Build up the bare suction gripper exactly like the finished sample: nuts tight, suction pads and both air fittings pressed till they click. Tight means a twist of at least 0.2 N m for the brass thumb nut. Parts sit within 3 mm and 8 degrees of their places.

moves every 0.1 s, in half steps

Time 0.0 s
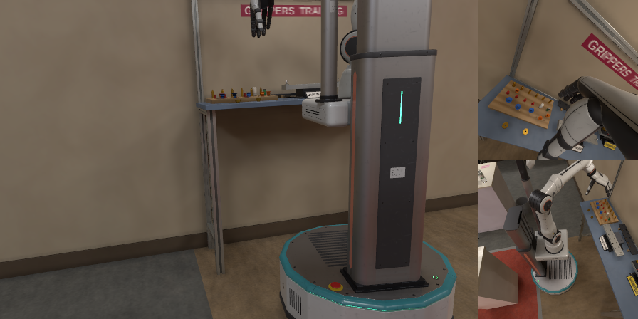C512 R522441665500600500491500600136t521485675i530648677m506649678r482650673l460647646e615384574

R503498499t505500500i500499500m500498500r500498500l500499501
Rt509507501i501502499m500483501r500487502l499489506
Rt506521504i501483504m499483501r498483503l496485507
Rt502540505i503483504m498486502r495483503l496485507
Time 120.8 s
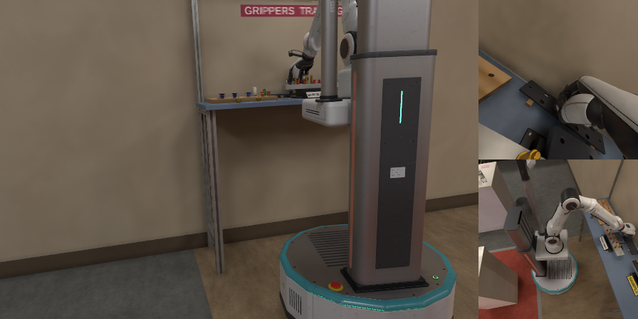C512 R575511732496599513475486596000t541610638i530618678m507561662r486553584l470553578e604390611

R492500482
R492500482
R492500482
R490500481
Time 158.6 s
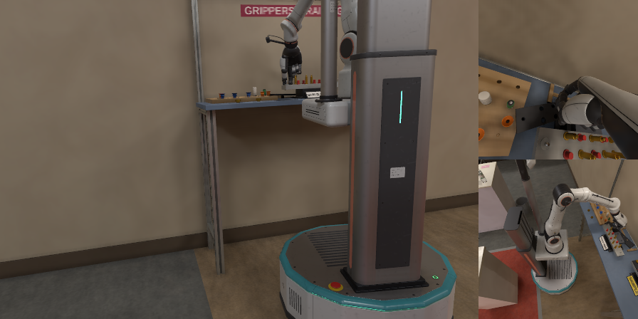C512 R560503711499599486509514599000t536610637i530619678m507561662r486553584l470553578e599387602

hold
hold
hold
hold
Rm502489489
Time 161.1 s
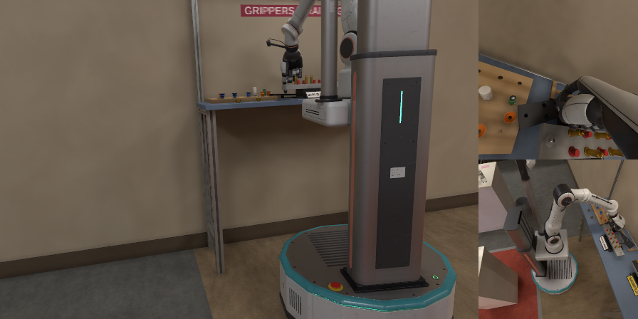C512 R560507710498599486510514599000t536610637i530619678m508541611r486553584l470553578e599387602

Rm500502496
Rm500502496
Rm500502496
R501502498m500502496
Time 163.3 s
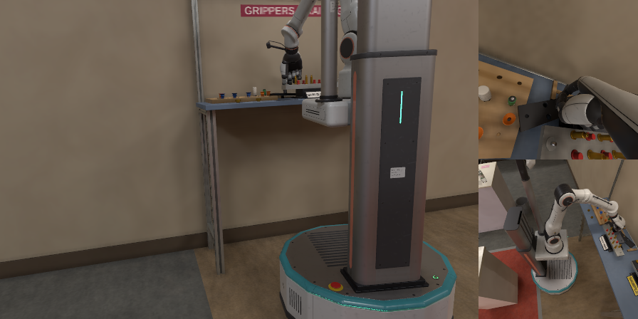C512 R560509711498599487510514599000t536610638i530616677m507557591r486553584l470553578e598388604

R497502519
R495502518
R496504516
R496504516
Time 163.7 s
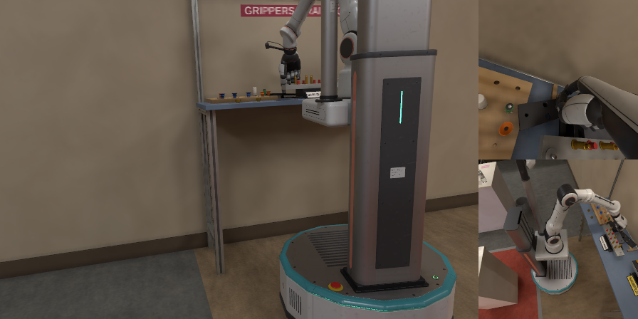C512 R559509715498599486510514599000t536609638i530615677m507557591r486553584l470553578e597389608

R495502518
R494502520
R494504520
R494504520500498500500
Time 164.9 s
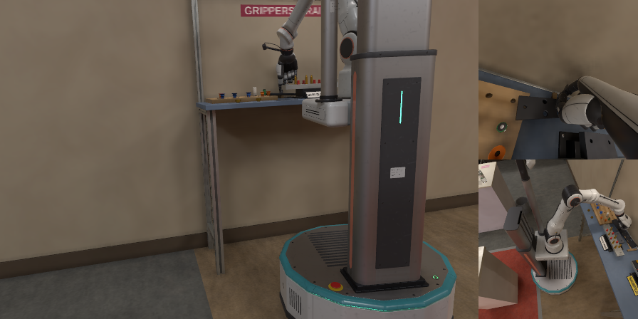C512 R556509724499599487510513599000t536609638i530616677m507557591r486553584l470553578e594392614

R505470503497504501500
R515468510498516499500
R525480518498530499500
R528494520500536500500
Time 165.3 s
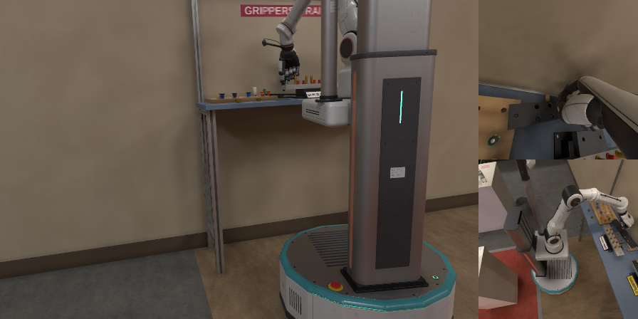C512 R560504727496599486525514596000t536609638i530616677m507557591r486553584l470553578e594392614

R529498522500536500500
R529500522498534499500
R530502520499534497500
R528502520501536498500
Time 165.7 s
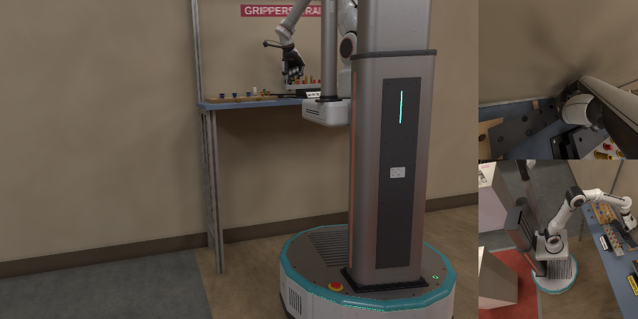C512 R565504732493599487549515586000t536609638i530616677m507557591r486553584l470553578e593395619

R528502520501534498500
R523508517499526497500
R517512511499520497500
R507510504500510500500
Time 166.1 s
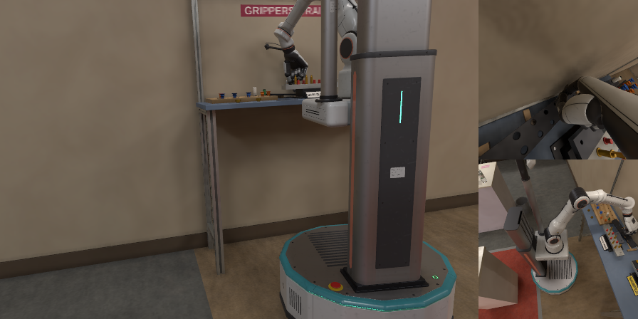C512 R569507735491599488564515575000t536609638i530616677m507557591r486553584l470553578e592398624

hold
hold
hold
R500502496501500498500
R499506493
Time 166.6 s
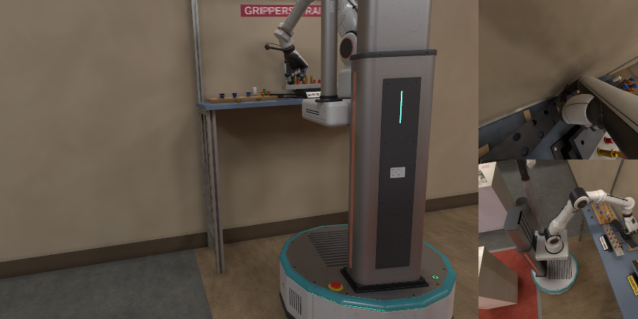C512 R569507735491599489564514575000t536609638i530616677m507557591r486553584l470553578e591398624

R499508493503500499500
R501508498
hold
hold
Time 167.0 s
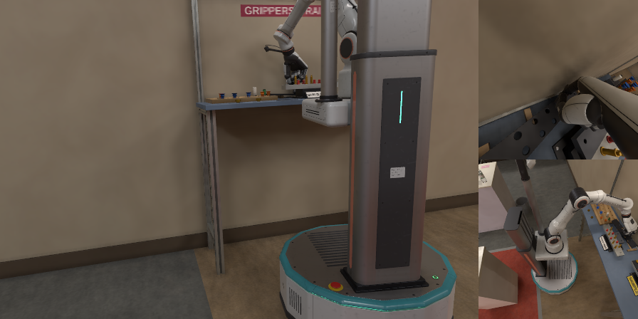C512 R569509735492599490564513575000t536609638i530616677m507557591r486553584l470553578e591398624

hold
Ri499486499
hold
R502500496
R502502496
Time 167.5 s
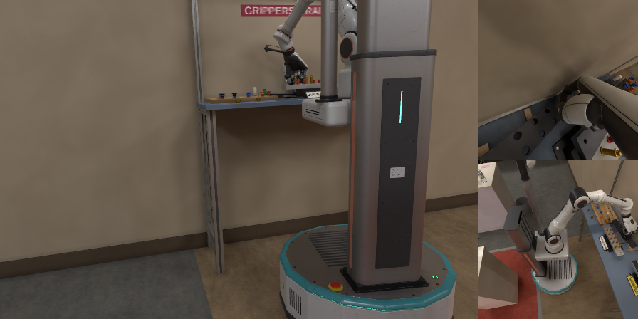C512 R569509734492599490564513575000t536609638i530616677m507557591r486553584l470553578e591398624

R501502498
R501502498
R501502498
hold
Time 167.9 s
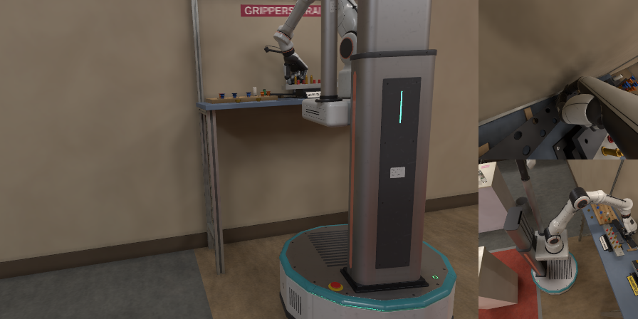C512 R569510734492599490564513575000t536609638i530616677m507557591r486553584l470553578e591399625

R503500495
R504500488i499486499
R504500484
R505500482i499485499
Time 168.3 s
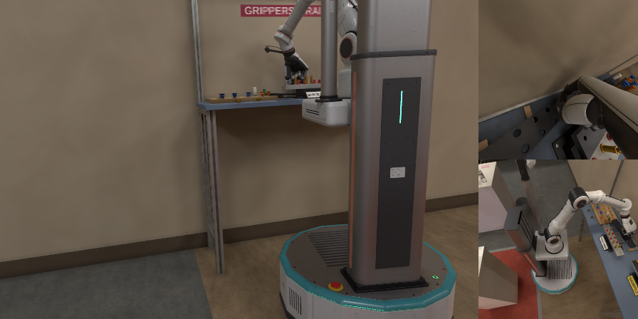C512 R569510732492599490564513575000t536609638i530616677m507557591r486553584l470553578e591398623

R507500483
R507500483
R507500483
R507498483
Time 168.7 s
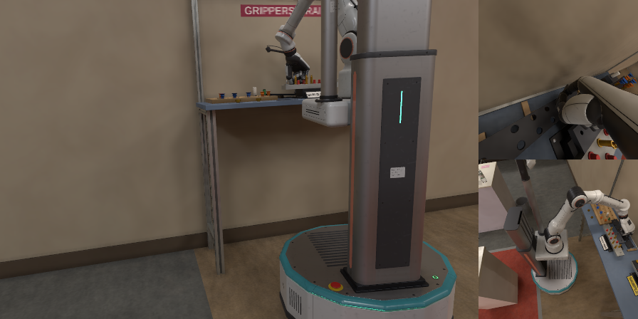C512 R571510729492599490564513575000t536609638i530615677m507557591r486553584l470553578e592396621

R508500484
R508500484
R507500488
hold
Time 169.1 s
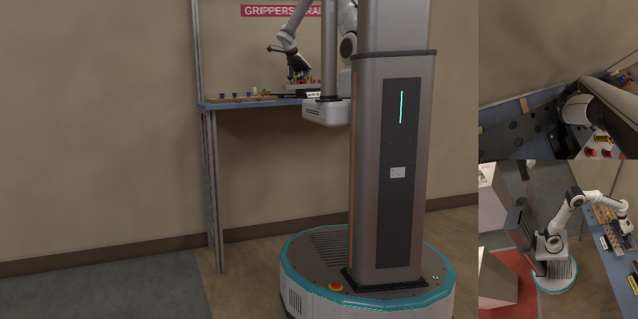C512 R572510727492599490564513576000t536609638i530615677m507557591r486553584l470553578e593395619

Ri499485499
hold
hold
R502480496
R502464496499498502500
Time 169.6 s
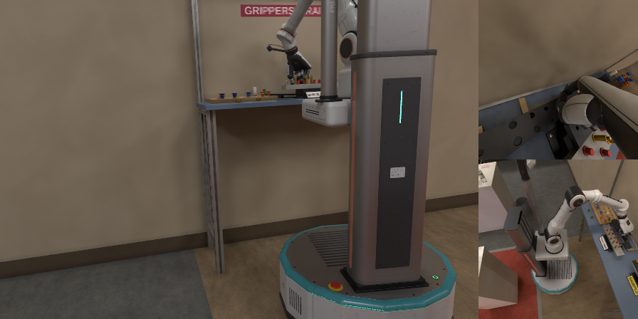C512 R572508727491599490564513576000t536609638i530615677m507557591r486553584l470553578e593394618

R498458499502488501500
R496468500503476499500
R494482499505468498500
R493494496505466498500
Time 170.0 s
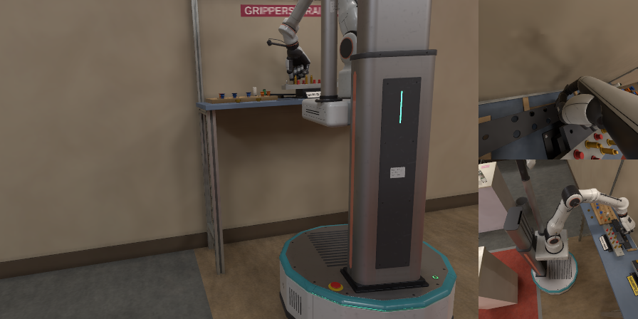C512 R571503727494599491549511587000t536609638i530615677m507557591r486553584l470553578e596392614

R493500496506466501500
R495500497506466501500
R496498498507466499500
R495498497507466499500
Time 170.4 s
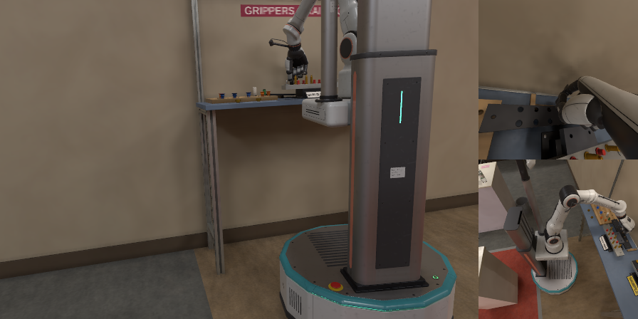C512 R569503727497600494525507597000t536609638i530615677m507557591r486553584l470553578e598390610

R493498496506466501500
R493500496506466501500
R495502497506466501500
R495500497506466501500
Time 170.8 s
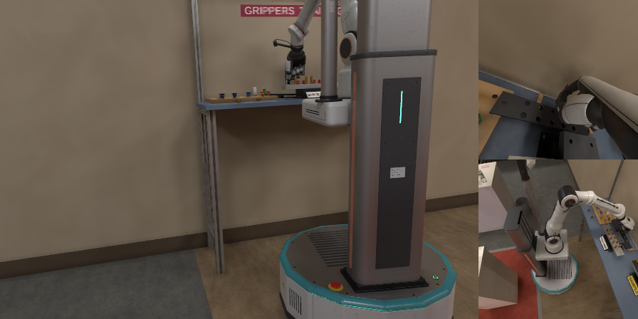C512 R567504727499600497499503600000t536609638i530615677m507557591r486553584l470553578e600389608

R495498497506466501500
R496500498506468501500
R496504498504474502500
R498508499504482502500
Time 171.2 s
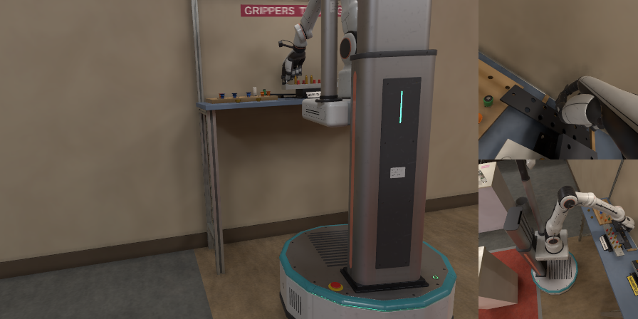C512 R566504727500600501476499597000t536609638i530615677m507557591r486553584l470553578e601389608

R501506498504490502500
hold
hold
hold
hold
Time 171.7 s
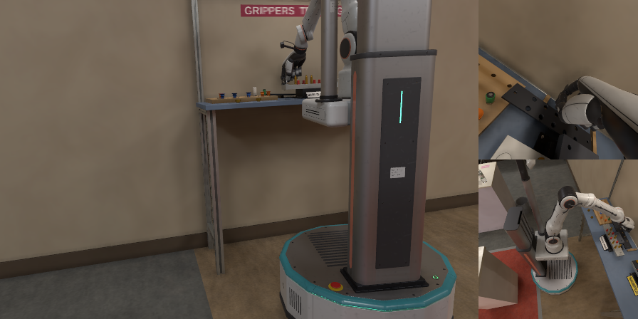C512 R566505727499600502474498596000t536609638i530615677m507557591r486553584l470553578e602389608

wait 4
Rt496486514i500503502m501500509
Rt493473524i500505501
Rt494475522i500506501m501500509
Rt496476516m500501509
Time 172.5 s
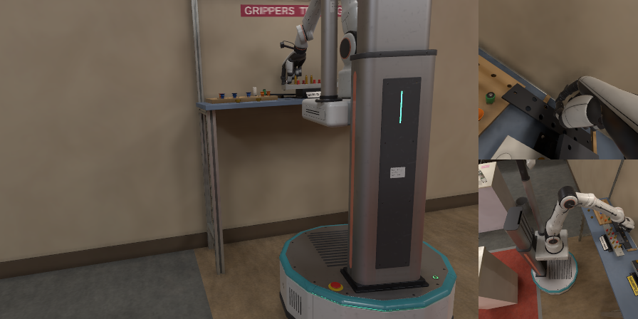C512 R566505727499600502474498597000t530588658i530619678m508557599r486553584l470553578e602389608

Rt497478511m499502509
Rt497480509i500501500m499502510
Rt497482507m499503510
Rt496480506m500503510
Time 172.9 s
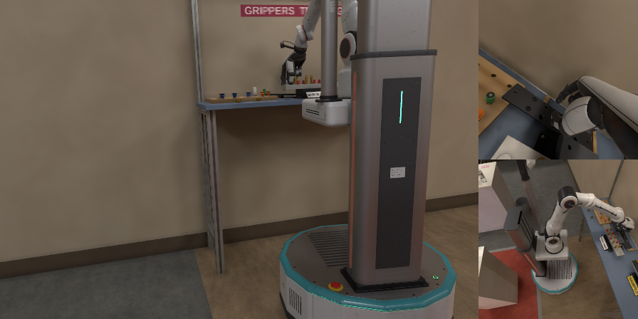C512 R566505727499600502474498596005t527564670i530622678m507559612r486553584l470553578e602389608

Rt495471506m500504510
Rt496476505m500505510
Rm500505510
Rm500506510
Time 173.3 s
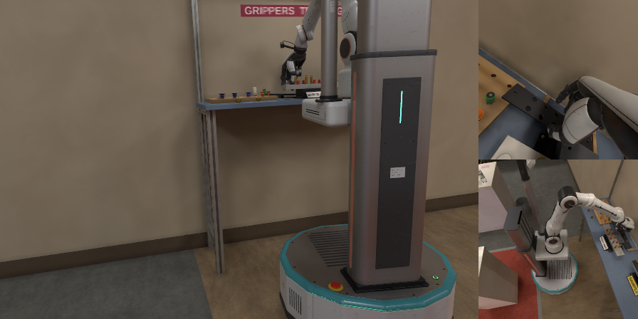C512 R566505727499600502474498596036t522536677i530622678m507565625r486553584l470553578e602389608

Rm501492499
Rm500498504
Rm499507509
Rm499507510
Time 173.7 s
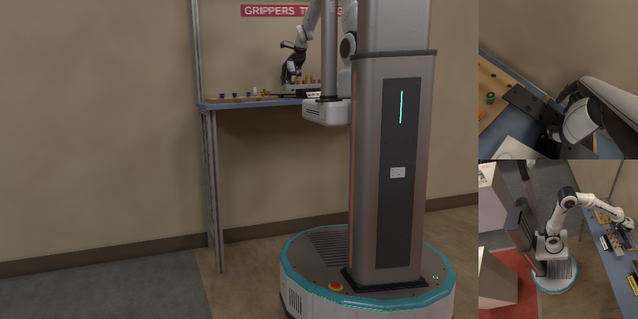C512 R566505727499600502474498597037t522534677i530622678m508564632r486553584l470553578e602389608

Rm499508509
Rm499509509
Rm500509509
Rm500510509
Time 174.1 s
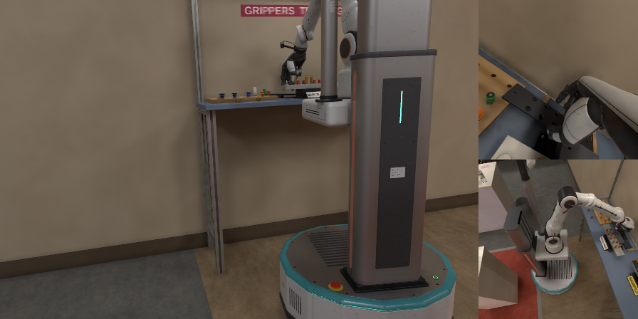C512 R566505727499600502474498596043t522534677i530622678m507577645r486553584l470553578e602389608

Rm500510508
Rm500511508
Rm499511507
Rm499512507
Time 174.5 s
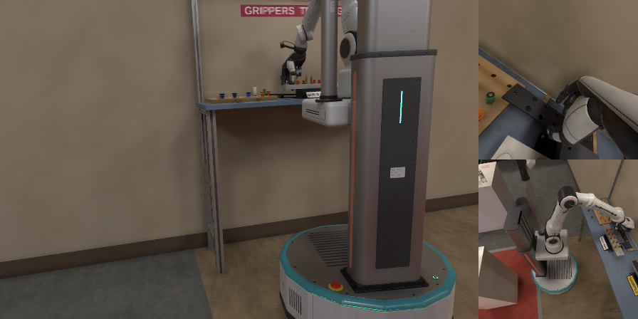C512 R566505727499600502474498596050t522535677i530622678m507589655r486553584l470553578e602389608

Rm499512506
Rm500492502
Rm500496503
Rm500509505
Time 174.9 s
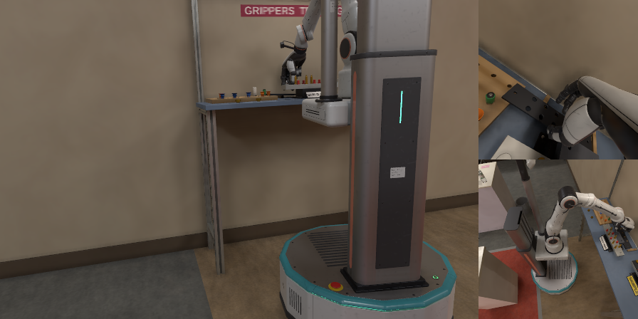C512 R566505727499600502474498597050t522535677i530622678m506590660r486553584l470553578e602389608

Rm500513506
Rm500514505
Rm500508504
Rm500507504
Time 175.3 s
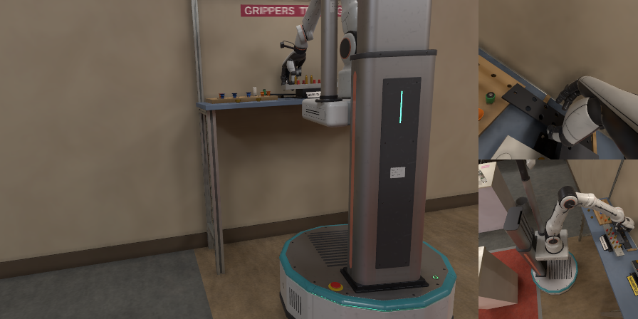C512 R566505727499600502474498597059t522535677i530622678m506607668r486553584l470553578e602389608

Rm500505504
Rm500504503
Rm500504503
Rm500504503
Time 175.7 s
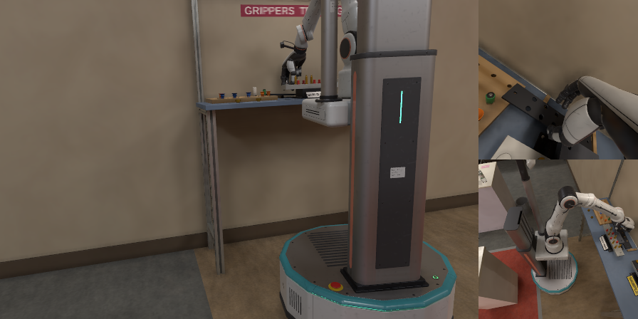C512 R566505727499600502474498597062t522534677i530622678m506614673r486553584l470553578e602389608

Rm500504503
Rm500504503
Rm500505503
Rm500505503
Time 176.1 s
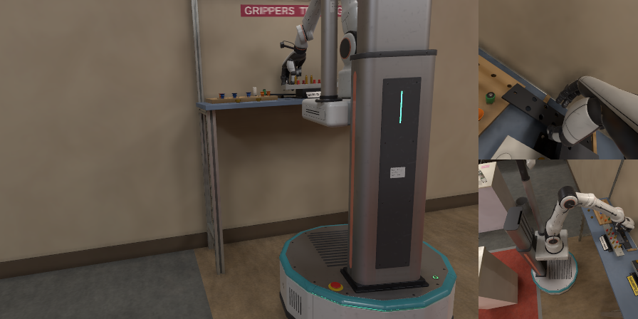C512 R566505727499600502474498597065t522534677i530622678m506620677r486553584l470553578e602389608

hold
hold
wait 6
R500500496500502500500
R497504496500504500500
